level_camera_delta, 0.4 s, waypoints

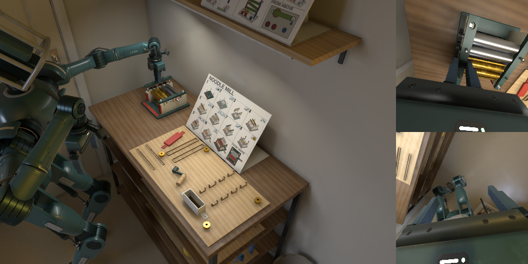R -368 740 727, -1 100 0, -13 0 -99, 110. L -228 920 1513, 0 100 0, 59 0 -80, 18. Base. Camera 1854, 0 65 76, 100 0 0

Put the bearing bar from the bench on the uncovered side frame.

R500500500 L500509500499500499482 B500500500
